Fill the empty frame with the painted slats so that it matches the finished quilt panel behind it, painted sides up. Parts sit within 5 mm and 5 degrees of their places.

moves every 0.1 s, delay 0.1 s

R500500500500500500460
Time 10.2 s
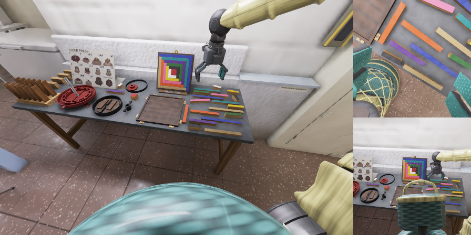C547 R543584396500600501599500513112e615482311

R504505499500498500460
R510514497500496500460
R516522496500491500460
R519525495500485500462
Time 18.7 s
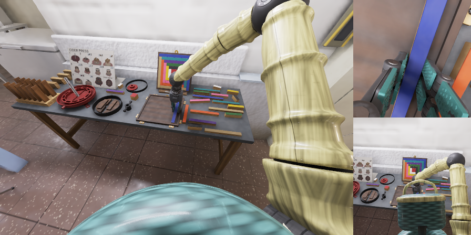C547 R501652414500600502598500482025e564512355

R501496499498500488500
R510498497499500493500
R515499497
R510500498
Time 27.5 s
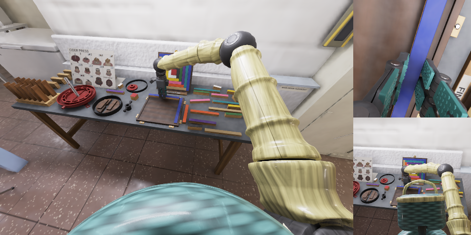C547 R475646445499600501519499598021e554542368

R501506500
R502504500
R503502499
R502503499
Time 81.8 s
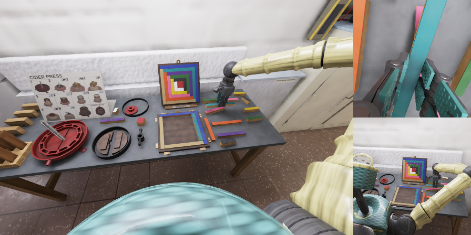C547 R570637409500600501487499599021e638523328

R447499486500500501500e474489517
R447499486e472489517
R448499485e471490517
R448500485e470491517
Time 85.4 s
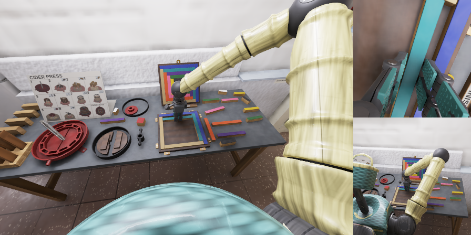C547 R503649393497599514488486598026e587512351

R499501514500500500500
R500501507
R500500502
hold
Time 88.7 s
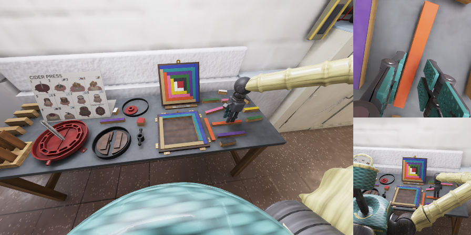C547 R583644383500600501487499599030e654524309

R499518500
R499521500
R499517500
R499509499
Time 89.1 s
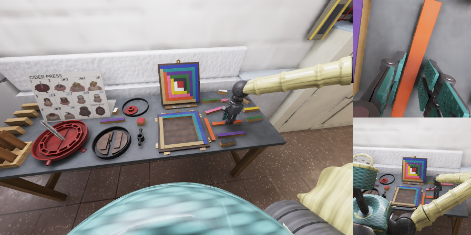C547 R583651383500600500488500599030e652525313

hold
hold
R500499500500500500497
R500500500
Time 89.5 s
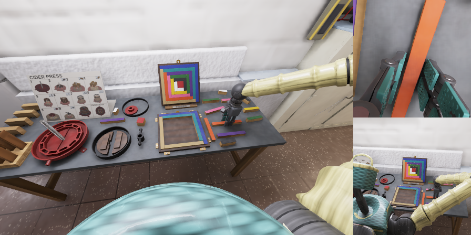C547 R583653383500600500488500599029e651526314

hold
R500500499500500500488
hold
R499500500
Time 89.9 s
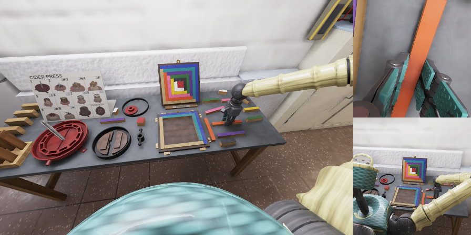C547 R583653383500600500488500599021e652526314

hold
R499497500500500500492e502502498
R499488499500502500500e504498494
R496477499500505500500e502490491
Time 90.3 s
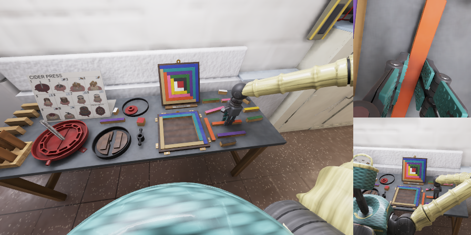C547 R582651383500600500489500599021e652526312

R486471498500511499500e494484496
R475472495500516499500
R467478494500517500500
R463486493500517500500
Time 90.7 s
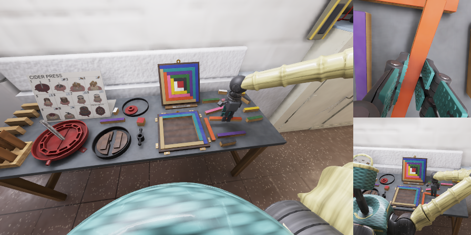C547 R573639382500600500510500600021e647517313

R462492494500518500500e473481518
R460495493499518500500e472484519
R460497492500518500500e470485519
R460499492500517500500
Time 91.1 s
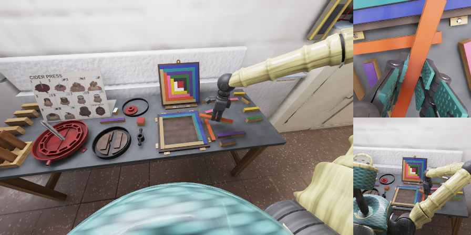C547 R556637379501600500536500593021e634509321

R460499492500517501500
R460499492500518501500
R461500492500518500500e464487517
R460500493500518500500e463489517
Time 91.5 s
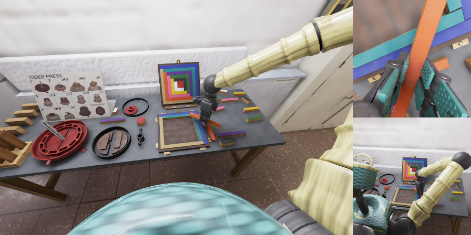C547 R539637375501600500560499580021e617502329

R460500493500518500500e461488515
R461499493500517500500
R460499492500517501500
R460499492500518501500e460490510
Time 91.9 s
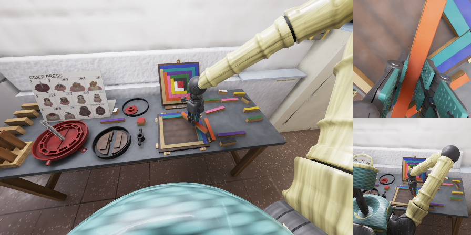C547 R521637372501600500579499561021e599496335

R461500493500518500500
R461500493500518500500
R460501492500517501500e458493506
R460502492500517501500e459495506
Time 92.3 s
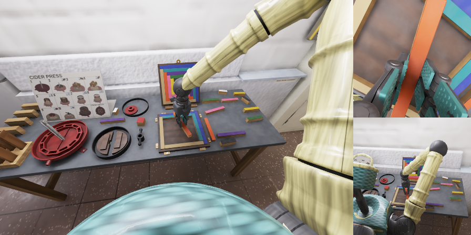C547 R504637369501600500593499538021e579492339

R462505493499517500500e457497506
R465508494499516500500e458499505
R475512495500512501500e468502504
R487513497501507501500e480503504
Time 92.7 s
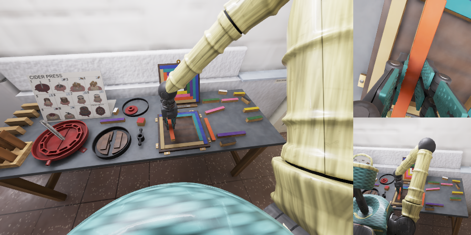C547 R490641366501600499599500515021e562491341

R496508499e491503503
R499502500e498501501
R500499500500500500500
hold
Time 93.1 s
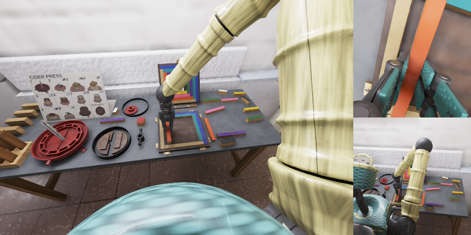C547 R488643366500600499599500513021e559492342

R500500500
hold
R500503500
R500508500
R499510501501500500500
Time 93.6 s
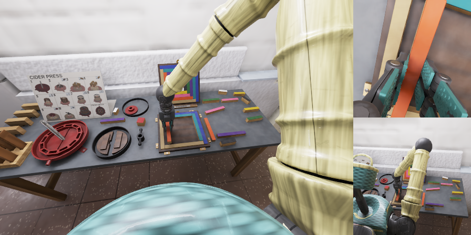C547 R488645366500600499599500513021e558493342

R499506502
R499503502
R500504501501501500500
R501507500
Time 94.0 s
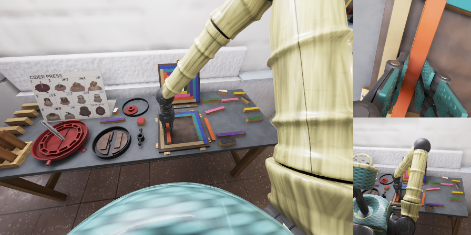C547 R488647367500600501599500512021e555493343

R500509498501500500500
R500509498
R500506499
R500502500501500500510
